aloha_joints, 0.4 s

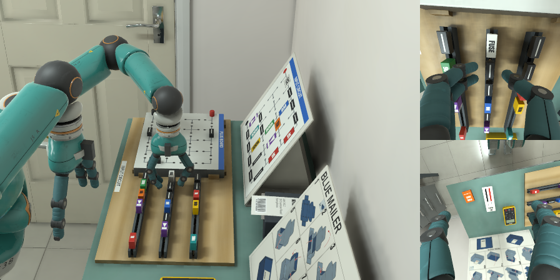R joints 149 71 -74 107 131 -107 -14, 372 -146 305, 0 0 -100, 0 100 0, 126, tips 0 -75 146, 12 74 147, -12 74 147. L joints 109 91 -75 120 -78 85 62, 442 287 62, 1 0 -100, 99 14 1, 38, tips 0 28 145, 12 -27 146, -12 -27 147. Torso joints 389. Base. Camera 730 -906 931, -13 84 -52, 99 16 2
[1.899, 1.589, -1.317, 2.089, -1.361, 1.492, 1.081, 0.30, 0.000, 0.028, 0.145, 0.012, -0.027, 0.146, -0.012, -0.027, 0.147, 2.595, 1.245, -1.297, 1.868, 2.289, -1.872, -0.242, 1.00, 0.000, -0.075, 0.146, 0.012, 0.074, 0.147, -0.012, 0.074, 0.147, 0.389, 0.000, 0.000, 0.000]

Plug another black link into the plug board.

[1.880, 1.585, -1.324, 2.093, -1.380, 1.471, 1.084, 0.10, 0.000, 0.017, 0.144, 0.012, -0.018, 0.145, -0.012, -0.016, 0.146, 2.595, 1.245, -1.297, 1.868, 2.289, -1.872, -0.242, 1.00, 0.000, -0.075, 0.146, 0.012, 0.074, 0.147, -0.012, 0.074, 0.147, 0.389, 0.000, 0.000, 0.000]
